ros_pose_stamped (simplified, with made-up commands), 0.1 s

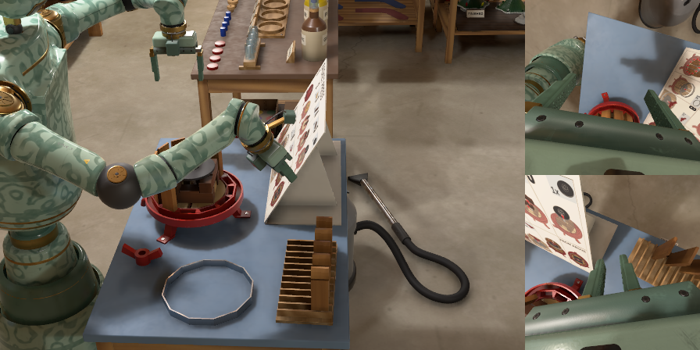R 672 -187 995, 46 27 -85, 50 -86 0, 24. L 407 243 1056, 0 0 -100, 99 -11 0, 110. Base. Camera 602 -1648 1915, 1 85 -53, 100 -4 -4
right_pose: {position: {x: 0.6721, y: -0.1869, z: 0.9945}, orientation: {x: -0.928, y: -0.250, z: -0.268, w: 0.073}}
right_gripper: {position: 0.0237}
left_pose: {position: {x: 0.4068, y: 0.2430, z: 1.0561}, orientation: {x: -0.746, y: -0.666, z: -0.001, w: 0.001}}
left_gripper: {position: 0.1100}
base: {forward: 0.0000, left: 0.0000, turn_left: 0.000}

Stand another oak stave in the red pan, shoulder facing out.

right_pose: {position: {x: 0.7052, y: -0.2309, z: 0.9899}, orientation: {x: -0.960, y: -0.047, z: -0.277, w: 0.014}}
left_pose: {position: {x: 0.4068, y: 0.2431, z: 1.0560}, orientation: {x: -0.745, y: -0.667, z: -0.001, w: 0.001}}
